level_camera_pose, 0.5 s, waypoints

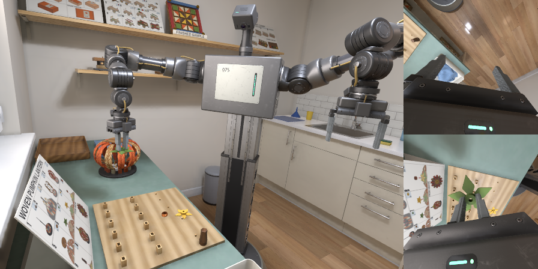R -318 325 934, 0 100 0, 56 0 83, 24. L 448 156 641, 0 100 0, 92 0 -39, 110. Base. Camera 598, 2 25 97, 100 -7 0
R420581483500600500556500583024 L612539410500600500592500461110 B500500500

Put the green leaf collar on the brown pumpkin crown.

R403572494499600500560500580000
